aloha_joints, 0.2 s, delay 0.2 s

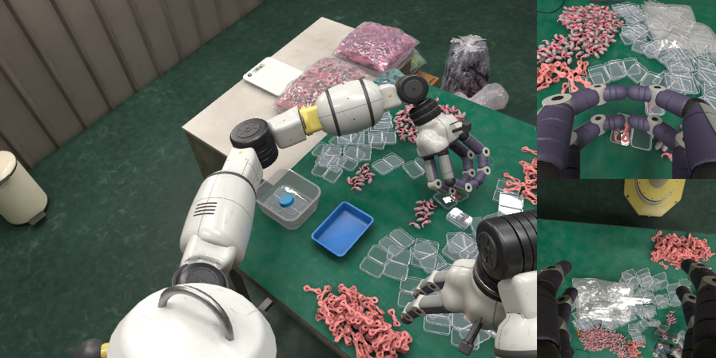R joints 105 -6 -65 79 99 -115 -44, 549 158 280, 0 0 -100, -70 72 0, 202, tips 29 -117 235, 29 116 235, -29 116 235, -29 -116 235. L joints 68 72 -56 77 -58 74 -146, 796 633 65, 37 -65 -67, -84 -54 7, 0, tips 29 13 210, 29 -11 211, -29 -15 211, -29 16 211. Torso joints 413. Camera 245 -128 1197, -1 64 -77, 98 -15 -14
[1.182, 1.255, -0.986, 1.338, -1.014, 1.289, -2.552, 0.00, 0.029, 0.013, 0.210, 0.029, -0.011, 0.211, -0.029, -0.015, 0.211, -0.029, 0.016, 0.211, 1.827, -0.112, -1.135, 1.370, 1.733, -2.011, -0.772, 1.00, 0.029, -0.117, 0.235, 0.029, 0.116, 0.235, -0.029, 0.116, 0.235, -0.029, -0.116, 0.235, 0.413]

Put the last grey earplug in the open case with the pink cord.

[1.169, 1.250, -0.989, 1.335, -1.029, 1.255, -2.559, 0.00, 0.029, 0.012, 0.210, 0.029, -0.009, 0.210, -0.029, -0.012, 0.210, -0.029, 0.013, 0.210, 1.825, -0.112, -1.135, 1.370, 1.733, -2.010, -0.773, 1.00, 0.029, -0.117, 0.235, 0.029, 0.116, 0.235, -0.029, 0.116, 0.235, -0.029, -0.116, 0.235, 0.413]
